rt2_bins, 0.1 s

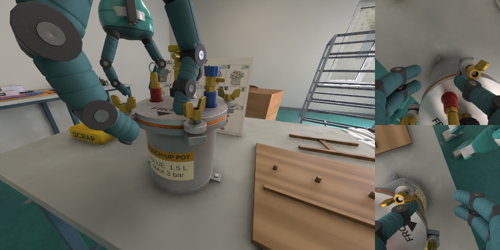R 295 76 192, 0 0 -100, -89 46 0, 48, tips 0 -35 146, 12 30 147, -12 30 147. L 450 191 190, 0 0 -100, 70 -71 0, 43, tips 0 31 145, 12 -30 147, -12 -30 147. Base. Head 13 24. Camera 198 22 223, 89 21 -41, 23 -97 0

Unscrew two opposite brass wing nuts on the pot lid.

0 130 120 128 128 128 128 167 128 128 128 128 128 128 128 128 128 135 123 128 128 128 128 170 128 128 128 128 128 128 128 128 128 128 128 128 128 128
